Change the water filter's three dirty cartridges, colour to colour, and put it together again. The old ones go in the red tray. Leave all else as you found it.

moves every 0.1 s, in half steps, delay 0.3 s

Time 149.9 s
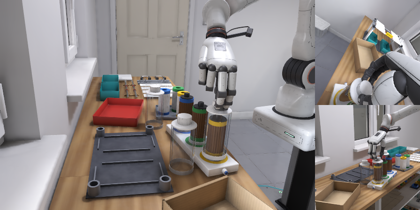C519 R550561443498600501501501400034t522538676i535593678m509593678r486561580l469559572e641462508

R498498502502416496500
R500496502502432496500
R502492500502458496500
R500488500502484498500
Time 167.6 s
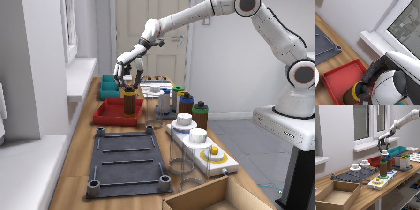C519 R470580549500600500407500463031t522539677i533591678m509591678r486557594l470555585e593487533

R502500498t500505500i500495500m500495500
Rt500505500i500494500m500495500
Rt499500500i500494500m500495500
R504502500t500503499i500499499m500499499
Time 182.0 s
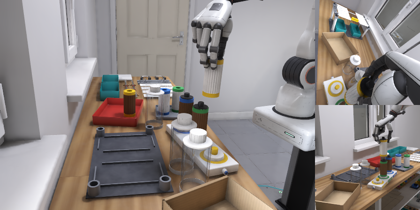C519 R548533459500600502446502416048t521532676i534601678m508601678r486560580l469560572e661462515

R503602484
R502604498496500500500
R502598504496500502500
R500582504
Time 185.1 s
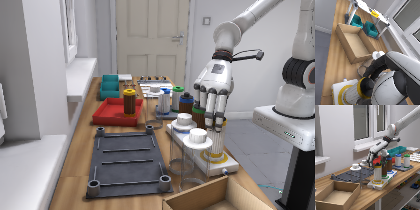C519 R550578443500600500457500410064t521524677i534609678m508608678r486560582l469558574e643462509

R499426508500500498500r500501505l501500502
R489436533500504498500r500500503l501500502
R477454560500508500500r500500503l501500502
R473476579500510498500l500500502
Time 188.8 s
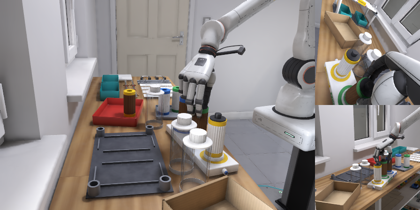C519 R541578470500600500446500416052t521529677i533602678m509602678r486557594l470555585e643462511

Rt503535492i498489497m499492496r500500496
Rt503531492m500489496r500500496l501501496
R500494500t503530493i498483497m500486496r500500496l501501496
R500478500i498482496r500500496
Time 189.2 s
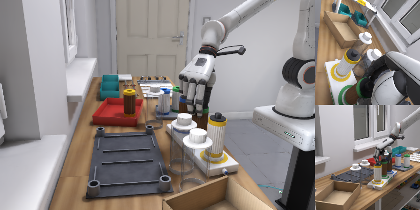C519 R541578470500600500446500416049t521530676i534601678m509600677r486557591l470555582e643462511

R500456500r500501496l500501497
R502430502r500501496l500501497
R502412502500502500500
R500398502r499501497l500501497
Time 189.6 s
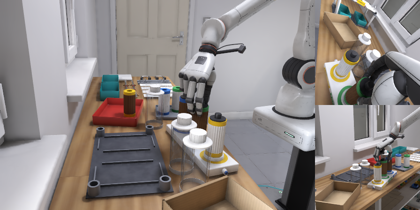C519 R541575470500600500446500416048t521531676i534601678m509600678r486556586l470556577e644462511

R500392500
R498390502r499502498l500501498
R497392506
R482406528500506498500
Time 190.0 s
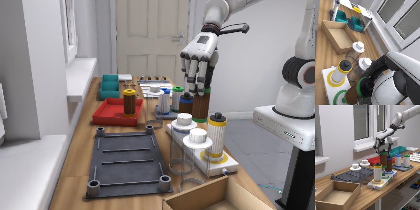C519 R541556470499600500445500417048t521531676i534601678m509600678r486558582l470558574e652462512

R465426553500510498500r500502498l500501499
R448460575500514498500
R441488584500518500500
R440502590500520500500
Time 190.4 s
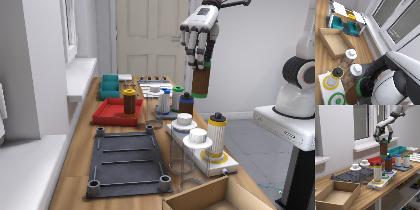C519 R538535474500600500443500418048t521531676i534601678m509600678r486559581l469559573e656462512

R440502590502518500500
R440502590502518500500
R440502590502518502500
R440500592502520502500
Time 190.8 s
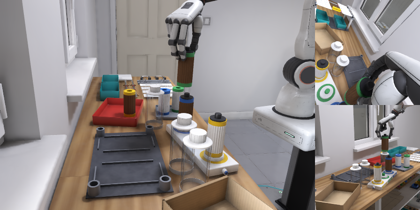C519 R527532490500600499434499425048t521531676i534601678m509600678r486561579l469560572e649462512

R440500592502520502500
R440502590502518502500
R440502590502518502500
R440502590502520502500
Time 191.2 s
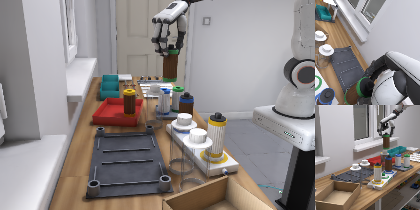C519 R513533511501600499423500436048t521531676i534601678m509600678r486561579l469560572e637463515

R440500588502520502500
R440500588502518502500
R440500590502518502500
R440502590502518502500
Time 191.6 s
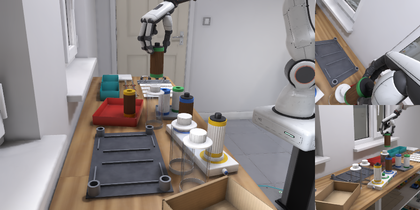C519 R500533531501600499415501448048t521531676i534601678m509600678r486561579l469560572e625466520

R440502590502520504500
R440500590502520504500
R443500583500518504500
R449500577502516502500
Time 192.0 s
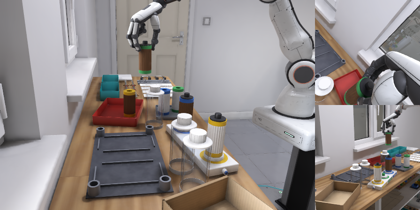C519 R486534550501600499409501459048t521531676i534601678m509600678r486561579l469560572e611473528

R457500564502514502500
R475498536
R495498510
R502494498
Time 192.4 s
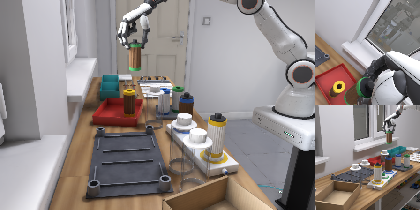C519 R474535568501600499404501472048t521531676i534601678m509600678r486561579l469560572e598484538

hold
hold
hold
hold
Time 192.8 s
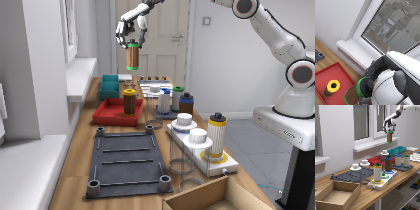C519 R472535571500600500404500474048t521531676i534601678m509600678r486561579l469560572e594488540

R504494496
R504492496
R504494496
hold
hold
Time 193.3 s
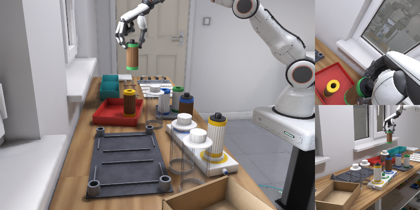C519 R472535571500600500404500474048t521531676i534601678m509600678r486561579l469560572e594488540

hold
R504530498
R504564498500502500500
R504590498
R502594500
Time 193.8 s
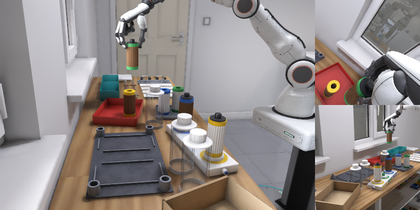C519 R472535571500600500404500474048t521531676i534601678m509600678r486561579l469560572e594488540

R504600500
R504600498
R504598498
R504598498
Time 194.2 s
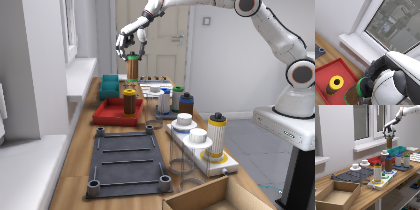C519 R472552571501600500403500474048t521531676i534601678m509600678r486561579l469560572e596487539

R502588500
R502576500
R504556498
R504538498
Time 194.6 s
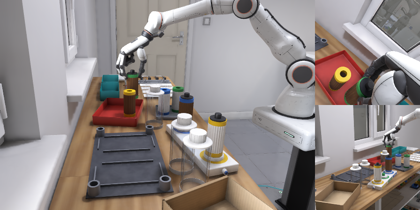C519 R472575570501600500403501474048t521531676i534601678m509600678r486561579l469560572e594489540

R502514498
R502504500
hold
hold
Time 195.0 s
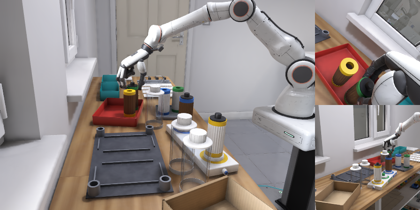C519 R472588570500600500403500475048t521531676i533601678m509600677r486561579l469560572e591492541

R504500498t503523495i498487497m500490497
R504498498t501508499i499495499m500497499
R502498500500502500500t500499500i500501500m500501500
Rt500499500i500501500
Rt500499500i500502500m500502500
R504494498t500499500i500502500m500502500
R504480498500498500500t500496500i500504500m500506500r500499502l500499502
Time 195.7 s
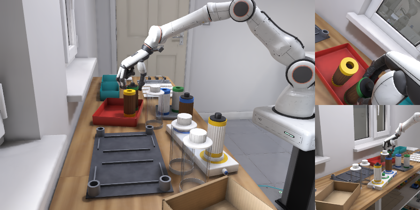C519 R472588571500600500403500475051t521529677i533602678m509600678r486561579l469560572e591492541

R502462498r500496505l501496504
R502454498t500499500m500503500r500498509l500498506
R502456498r500499506l501497505
R504474498t501501500r500500503l501499507
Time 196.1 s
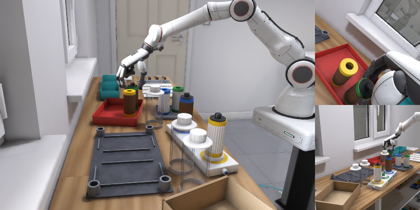C519 R472586570500600500403500475058t521526676i533606678m509605678r486560581l468559573e592491541

Rr500500503
R502498500l501501504
R502496500r500500503l501500502
Rt500503500i500497500m500498500r500499504l500500502
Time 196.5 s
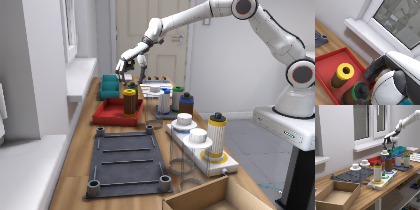C519 R472579570500600500403500475060t521526676i533607678m509607678r486557588l469555581e593489540

Rt500505500i500495500m500495500l500500501
R504498500502498502500i500495500
Rt500504500i500495500m500495500
Rt500504500i500495500m500495500
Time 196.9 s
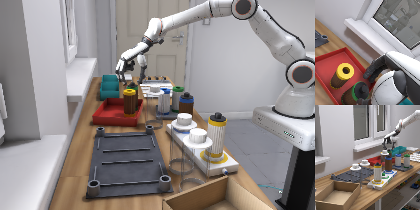C519 R472579570500600500403500475057t521527676i533605678m509606678r486557593l470555584e593489540

Ri500495500
Rt500504500i500495500m500496500
Rt500504500i500495500m500496500
Rt500504500i500495500m500496500
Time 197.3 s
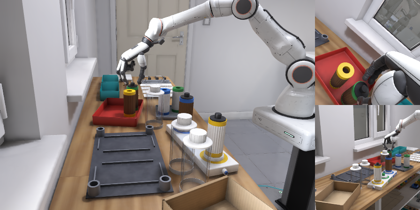C519 R472579571500600501404500474045t522532677i533598678m509599678r486557594l470556585e594489540

Rt500504500i500495500m500496500
Rt500504500i500495500m500496500
R502500498t499504500i500495500m500496500
Rt499505500i500494500m500496500
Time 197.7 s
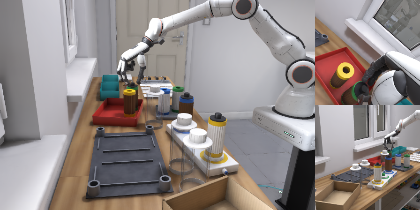C519 R472579571500600501404500474035t522537677i533592678m509594678r486557594l470556584e594489540

R502502498t500505500i500494500m500496500
Rt500505500i500494500m500495500
R504500500t500505500i500494500m500495500
Rt500501500i500499500m500495500
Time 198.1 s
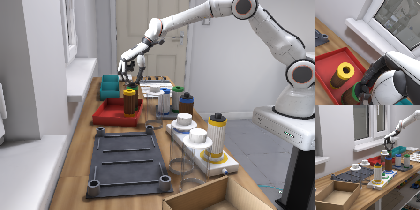C519 R472580570500600501404500474023t521542677i534585678m509589678r486557594l470556584e593489540

Rt500499500m500495500
Rm500495500
Rt500503499i500497499m501500500
Rt501513497i499493498m500498498r500501498l501500498
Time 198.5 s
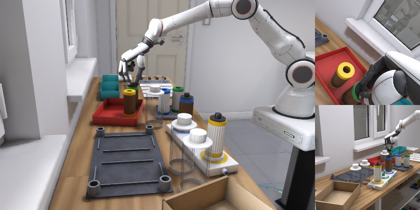C519 R472580570500600501404500474016t521545677i534582679m509583678r486557594l470556584e593489540

Rt502522494i498489496m499494496r500500496l501500496
Rt502519494m499492496r500500496
Rt502517495r500500496l501501496
Rr500500496l501501496
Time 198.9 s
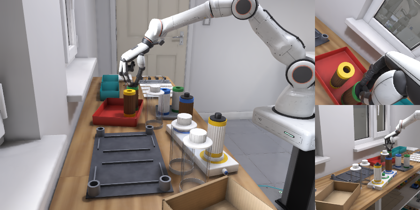C519 R472580571500600501404500474013t521547676i534580678m509581677r486557592l470556583e593489540

R502494498r500500496
Rt503517495r500501496l500501497
R502492498r500501496l500501497
R504490500
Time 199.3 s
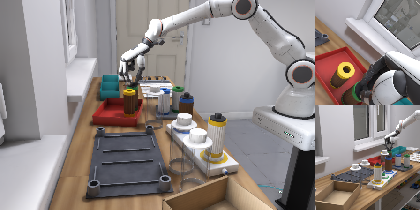C519 R472580571500600501404500474011t521548676i534580678m509581677r486557587l470557578e593489540

R504490500r499501497l500501497
R502492500
R502492498
R502492498r500502499l500501499
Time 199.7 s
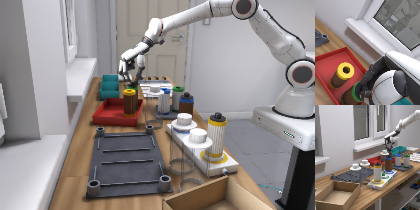C519 R472579571500600501404500474011t521548676i534580678m509581677r487558583l470558575e594489540

R504492498
R504492500
R504492500m500494498r499502499
R502492500
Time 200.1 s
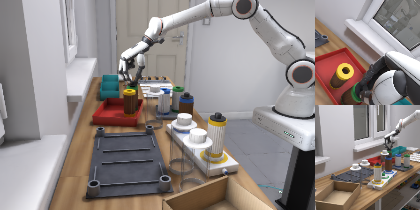C519 R472578570500600501403500474011t521548676i534580678m509581677r486559580l469559573e594489540

R502492500
R502492498
R504492498
R504492498
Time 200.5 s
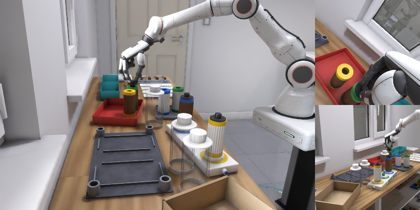C519 R472577571500600501404500474011t521548676i534580678m509581677r485561580l469560572e594489540

hold
hold
R502498500
hold
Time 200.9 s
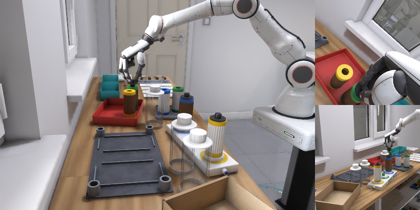C519 R472576570500600501404500474011t521548676i534580678m509581677r485561580l469560572e594488540

hold
R504470500498502500500
R512446499498506498500
R540444498500522498500t504518494i497489496m499493496
R568466496500540500500t504520494i497488496m499492496
R586478494500550500500t504522493i497487495m500491496
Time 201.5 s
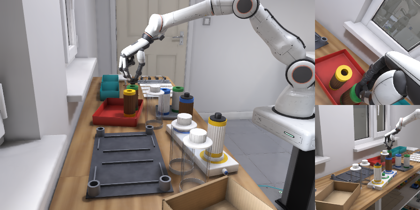C519 R472573571500600500403500475011t521548676i534580678m509581677r485561580l469560572e594488540

R594490496502554500500t504524492i497485495m500491496
R590496496502552498500
R582498497502548498500
R576498497502546498500
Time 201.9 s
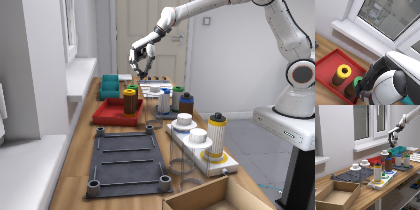C519 R487566570499600499400499505011t521548676i534580678m509580677r485561580l469560572e608476533

R576498495502544496500
R576498497502544496500
R576498499502544496500
R578498497502548496500
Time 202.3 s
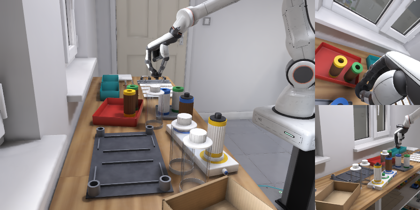C519 R504565570498600499408499540011t521548676i534580679m509580677r485561580l469560572e625466524

R584498497502552496500
R574506499502544498500
R550520500502530498500
R526524500502516496500
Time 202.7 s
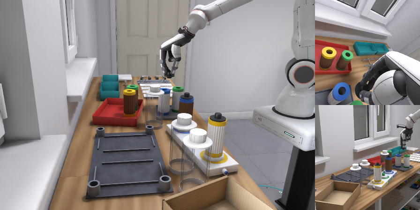C519 R520565569499600499428500569011t521548676i534580679m509580677r485561580l469560572e637463517

R510514499
hold
R502500500500500498500t504517495i497489496m500495498
hold
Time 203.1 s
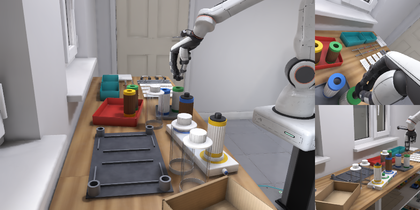C519 R530568569499600500442499582011t521548676i534580679m509580677r485561580l469560572e644462515

hold
Rt503517495
R500502500
hold
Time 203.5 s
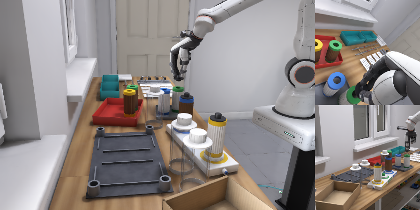C519 R530569569500600500442500582011t522548676i534580679m509580677r485561580l469560572e643462515

hold
hold
R502516498
R502532496
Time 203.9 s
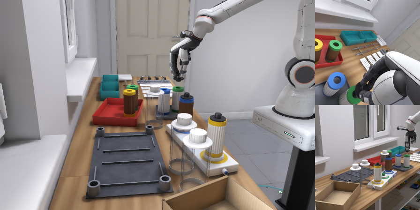C519 R530569569500600500442500582011t521548676i534580679m509580677r485561580l469560572e643462515

R500536496t503518495i498487495
R500528498t503517495i498488495
R500520500
R502512500
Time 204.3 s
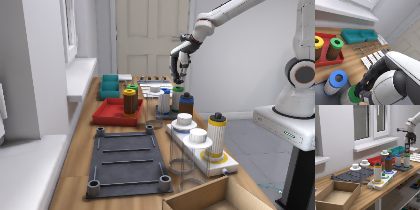C519 R530574568500600500442500582011t521548676i534580679m509580677r485561580l469560572e641462515

R502510500
R502510500
R502512500
R502516500t504520494i497488496m499494498
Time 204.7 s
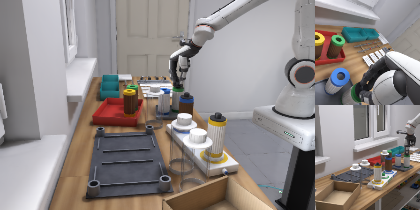C519 R530578568500600500442500582011t521548676i534580678m509580677r485561580l469560572e639463516

R502522500t504523492i497487495m499493497
R502524500t505525492i496485495m500492497
R502524500
R502524500i496485494
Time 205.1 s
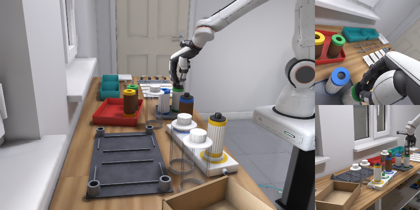C519 R530579568499600500442500582011t521548676i534579678m508580677r485561580l469560572e638463516

R502528500t503525491i497487495m499491495
hold
R502524500
R504516500
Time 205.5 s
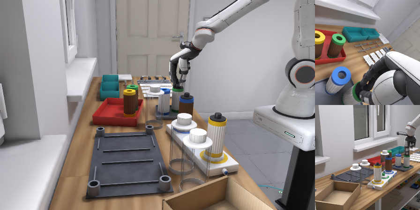C519 R530580568499600500442499582011t521548676i534579678m509580677r485561580l469560572e637463517

R504508498
R502502498
R502500500
hold
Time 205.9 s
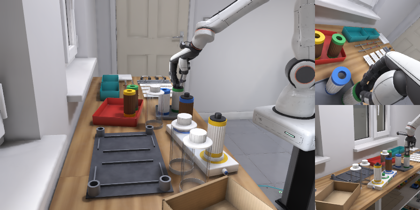C519 R530580568499600500443500582010t520548676i534579678m508579676r485561580l469560572e637463517

hold
Rt502516496i498491497m500494498
R500498500t501506499i499497499m500498499
Rt500499500i500501500m500501500
R500498500i500501500
R502496500t500498500i500502500m500502500
R502494500i500502500m500502500
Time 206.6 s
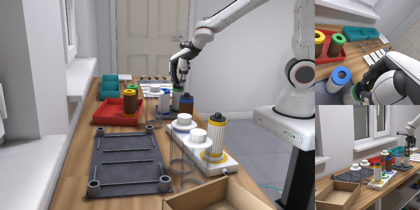C519 R530580568500600500442500582012t520547677i534580678m508580677r485561580l469560572e638463516

Rt500495500i500507500m500507500r500499502l500499502
R500496498t501490500i500514499m500513500r500500505l500500504
Rt501485500i500518500m501517501r500498505l501497507
Rt501483500i500518500m501518501r501495506l502496506
R502498500t500487500i500514500m501514501r500497506l501498506
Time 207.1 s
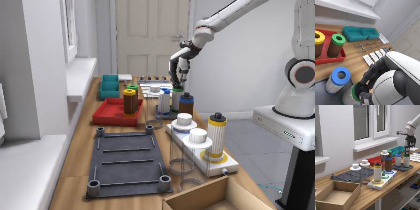C519 R530579568500600500442500582019t520544676i534584679m508584677r485561580l469559573e638463516

Rt500494500r500498505l501499505
Rl500500503
Rr500500503l501500502
Rm500501500
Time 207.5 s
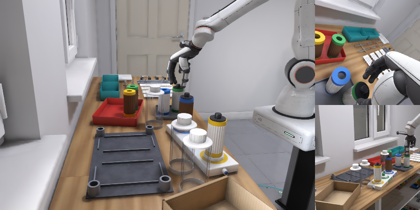C519 R530579568500600500442500582060t521525677i534606678m509606678r486556588l470555581e638463516

R502500500r500501502
R502508500
R500516500
R500524500
R500526500
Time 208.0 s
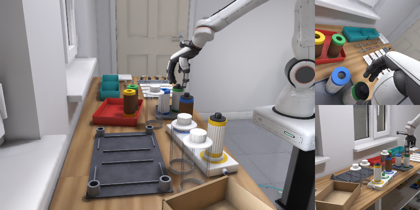C519 R530579568500600500442500582065t521523677i534610678m509610678r486556593l470556584e638463516

R502526500
R502524500
R502516500
R502508500
